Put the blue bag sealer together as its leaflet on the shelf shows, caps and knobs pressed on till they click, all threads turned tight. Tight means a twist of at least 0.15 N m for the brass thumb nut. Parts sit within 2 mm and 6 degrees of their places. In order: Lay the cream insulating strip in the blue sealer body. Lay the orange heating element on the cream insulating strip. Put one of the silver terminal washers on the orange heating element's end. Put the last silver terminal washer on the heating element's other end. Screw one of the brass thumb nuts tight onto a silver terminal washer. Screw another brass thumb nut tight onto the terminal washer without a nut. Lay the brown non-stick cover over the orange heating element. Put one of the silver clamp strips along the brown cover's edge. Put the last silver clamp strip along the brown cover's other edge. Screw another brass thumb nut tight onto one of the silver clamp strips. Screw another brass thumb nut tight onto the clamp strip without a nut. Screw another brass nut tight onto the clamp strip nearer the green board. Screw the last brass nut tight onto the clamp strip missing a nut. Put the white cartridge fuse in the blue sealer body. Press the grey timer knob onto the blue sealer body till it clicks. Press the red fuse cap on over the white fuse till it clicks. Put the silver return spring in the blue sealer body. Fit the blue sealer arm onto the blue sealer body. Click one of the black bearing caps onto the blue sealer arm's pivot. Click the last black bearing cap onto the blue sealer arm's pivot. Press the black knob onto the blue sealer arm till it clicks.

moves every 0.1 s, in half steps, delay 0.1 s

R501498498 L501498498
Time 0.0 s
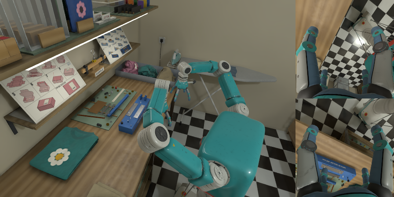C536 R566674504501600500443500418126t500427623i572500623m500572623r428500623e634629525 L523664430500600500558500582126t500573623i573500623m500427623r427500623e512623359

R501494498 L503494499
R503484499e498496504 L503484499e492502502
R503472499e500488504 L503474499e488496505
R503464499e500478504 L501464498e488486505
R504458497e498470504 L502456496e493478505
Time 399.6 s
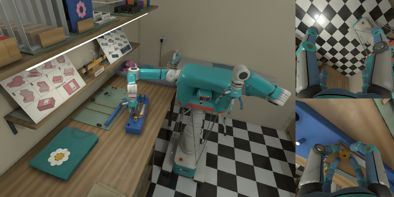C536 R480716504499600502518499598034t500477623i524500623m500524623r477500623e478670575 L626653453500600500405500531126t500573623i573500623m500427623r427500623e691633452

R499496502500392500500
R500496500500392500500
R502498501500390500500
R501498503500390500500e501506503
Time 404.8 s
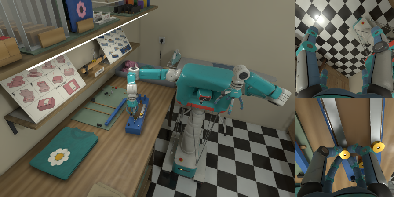C536 R480716504501600501539500408020t500483624i518500623m500517623r484500623e478670576 L626653453500600500405500531126t500573623i573500623m500427623r427500623e691633452

R501498503500402500500t500494500i506500500m500506500r494500500
R499498502500392500500i505500501r494500501
R499496502500390500500
R502496501500390500500t500498500
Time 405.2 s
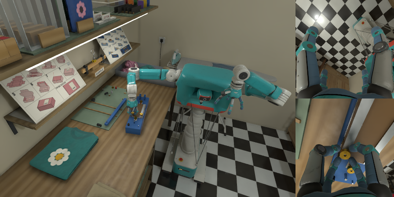C536 R480716504501600501583500444029t500479623i521500623m500521623r480500622e478670575 L626653453500600500405500531126t500573623i573500623m500427623r427500623e691633452

R502498501500390500500
R502498501500390500500e500504500
R501498503500390500500
R501498503500390500500
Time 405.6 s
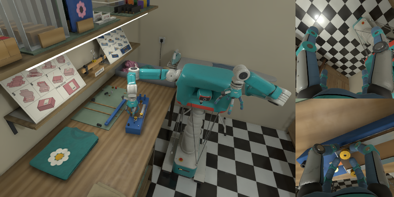C536 R480716504500600501597500524034t500476623i523500623m500523623r477500623e478670575 L626653453500600500405500531126t500573623i573500623m500427623r427500623e691633452

R499496502500390500500
R500496500500390500500
R500498500500392500500
R502498501500392500500e500504500
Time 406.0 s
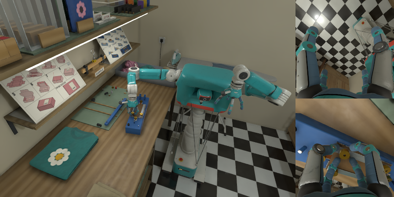C536 R480716504499600501538499592034t500476623i523500623m500523623r477500623e478670575 L626653453500600500405500531126t500573623i573500623m500427623r427500623e691633452

R501498503501390498500
R499498502501390498500
R499496502500390500500
R502496501498390499500
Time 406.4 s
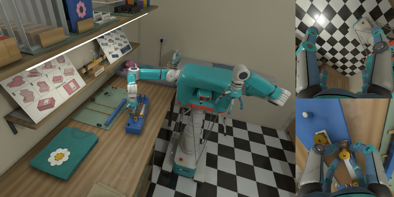C536 R480716504499600501458499591034t500476623i523500623m500523623r477500623e478670575 L626653453500600500405500531126t500573623i573500623m500427623r427500623e691633452

R502498501498390499500
R499498502500390500500
R499498502500390500500
R501496503500390500500
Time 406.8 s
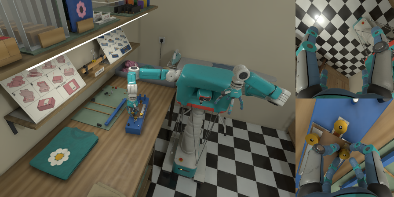C536 R480716504499600500404499529034t500476623i523500623m500523623r477500623e478669576 L626653453500600500405500531126t500573623i573500623m500427623r427500623e691633452

R501496503500390500500e501506503
R500498500500390500500
R500498500500392500500
R502500501500390500500
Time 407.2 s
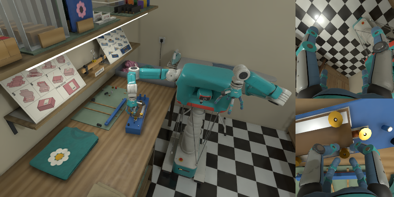C536 R480716504500600500414500449034t500476623i523500623m500523623r477500623e478670576 L626653453500600500405500531126t500573623i573500623m500427623r427500623e691632452

R502496501500392500500t500503500i496500500m500497500r503500500
R501496503500408500500t500505500i495500500m500495500r505500500
R499498502500430500500t500505500i495500500
R499498502500460500500t500505500i494500500m500495500r505500500
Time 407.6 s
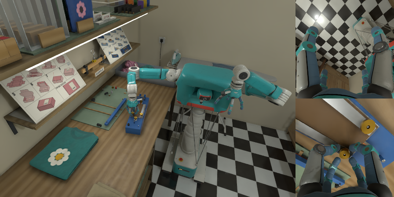C536 R480716504500600500474500403029t500479623i521500623m500522623r479500623e478669576 L626653453500600500405500531126t500573623i573500623m500427623r427500623e691632452

R502496501500486500500t500505500i494500500m500495500r505500500
R502496501t500505500i494500500m500495500r505500500
Rt500505500i500500499m500495500r505500500
R499498502500504500500t500501499i497500498m500498499r502500499
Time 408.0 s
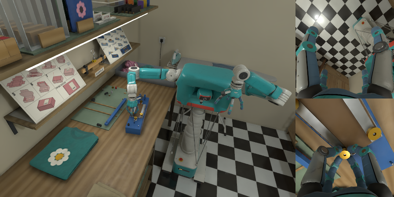C536 R480716504501600500492500400019t500484624i516500624m500516623r484500623e478669576 L626653453500600500405500531126t500573623i573500623m500427623r427500623e691632452

R499498502500524500500t500507496i487500494m500490495r510500495
R499498502500550500500t500512493i479500489m500483490r517500490
R499498502500578500500t500513493m500483490e500508500
R499498502499598502500i480500489m500482490r517500490
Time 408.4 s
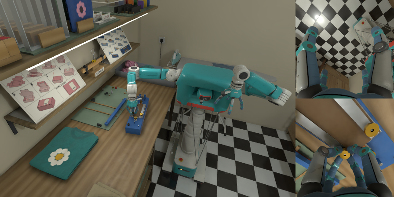C536 R480716504501600500473500404016t500485623i515500623m500515623r486500623e478669576 L626653453500600500405500531126t500573623i573500623m500427623r427500623e691632452

R499496502499608502500t500514492i478500487m500481489r519500489
R499496502500610500500t500516491i475500485m500479487r521500487
R499496502500610500500m500478486r522500486
R500496500500610500500
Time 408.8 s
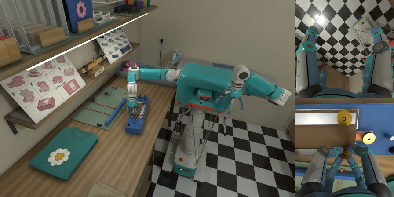C536 R480716504500600500413500450016t500485623i515500623m500514622r486500622e478670576 L626653453500600500405500531126t500573623i573500623m500427623r427500623e691633452

R499496502499610502500
R499496502499610502500t500515492i478500487m500481489r520500489
R499496502500610500500i476500486m501479488r521500488
R499496502500610500500t500516491i475500485m501478487r522500487
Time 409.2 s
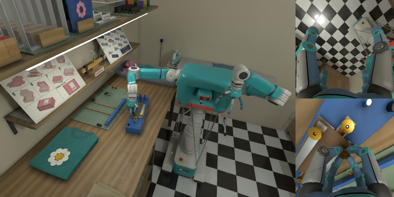C536 R480716504499600500405499531015t500485623i515500623m500514622r486500622e478669576 L626653453500600500405500531126t500573623i573500623m500427623r427500623e691633452

R499496502500610500500r522500486
R499496502499610502500e500508496
R499496502499610502500
R499496502500610500500
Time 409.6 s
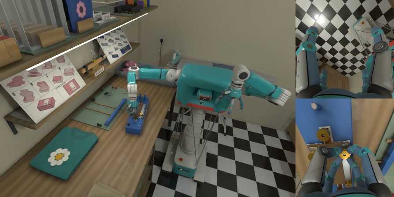C536 R480716504499600501459499591015t500485623i514500623m500514622r486500623e478670576 L626653453500600500405500531126t500573623i573500623m500427623r427500623e691633452

R499496502500610500500
R499496502500610500500
R499496502500610500500
R499496502502610501500
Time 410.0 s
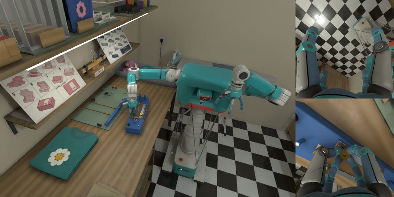C536 R480716504500600501539499592015t500485623i514500623m500514622r486500623e478670575 L626653453500600500405500531126t500573623i573500623m500427623r427500623e691633452

R499496502502610501500
R499496502500610500500
R499496502500610500500
R499496502500610500500e500504500
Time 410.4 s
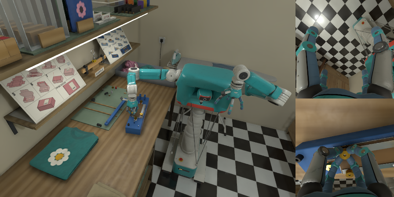C536 R480716504501600502594499533015t500486623i514500623m500515623r486500623e478670575 L626653453500600500405500531126t500573623i573500623m500427623r427500623e691633452

R499496502500612500500
R499496502500608500500
R499496502500582500500
R501498503500474500500
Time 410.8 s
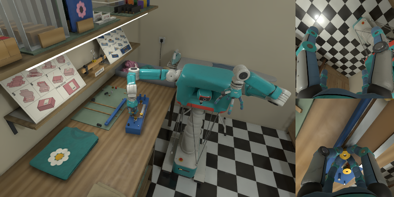C536 R480716504501600501588499453016t500486623i515500623m500515623r486500622e478670575 L626653453500600500405500531126t500573623i573500623m500427623r427500623e691633452

Ri475499485m501477486r523499486
hold
hold
hold
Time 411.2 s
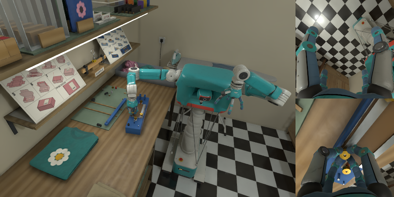C536 R480716504501600501593499464015t500486623i514500623m500515623r486500622e478670575 L626653453500600500405500531126t500573623i573500623m500427623r427500623e691633452

R502496501500514500500
R502496501500526500500
R500498500500524500500
R501498503500516500500t500514492i478500487m501479487r520500488
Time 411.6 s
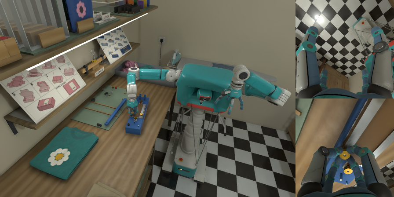C536 R480716504501600501589499454015t500486623i514500623m500515623r486500622e478670575 L626653453500600500405500531126t500573623i573500623m500427623r427500623e691633452

Rt500516491i475500485m501477485r522500486
Rm501477485
R500496500500502500500m501477485
Rm501477485
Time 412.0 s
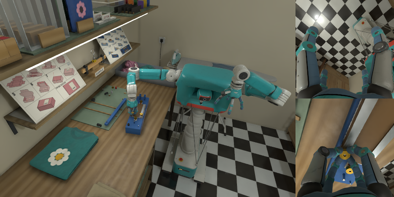C536 R480716504501600501586499449015t500486623i514500623m500515623r485500622e478670575 L626653453500600500405500531126t500573623i573500623m500427623r427500623e691633452

hold
Rt500512493i481500489m501482489r517500490
Rt500504498i493500497m500493497r506500497
Rt500499500i501500500m500501500r499500500
Rt500498500i502500500m500502500r498500500
R501498503t500497500i503500500m500503500r497500500
R501498503t500496500i503500500m500504500r496500500
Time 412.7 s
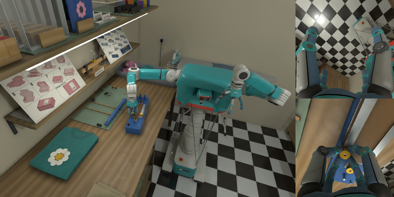C536 R480716504501600501585500448020t500483623i517500624m500517623r484500623e478670575 L626653453500600500405500531126t500573623i573500623m500427623r427500623e691633452

Rt500494500i506500499m500505500r494500500
Rt500496500r496500500
Rr497500500
Rt500499500i501500500
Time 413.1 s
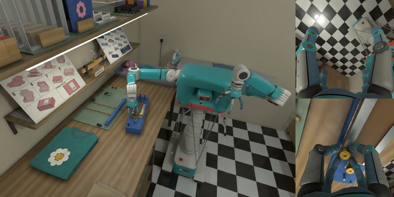C536 R480716504501600501585500448030t500478623i522500623m500522623r479500623e478670575 L626653453500600500405500531126t500573623i573500623m500427623r427500623e691633452

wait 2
R502490501t500498500i502500500m500502500r498500500
R502484501
R499476502
R496472503500496500500i500500501
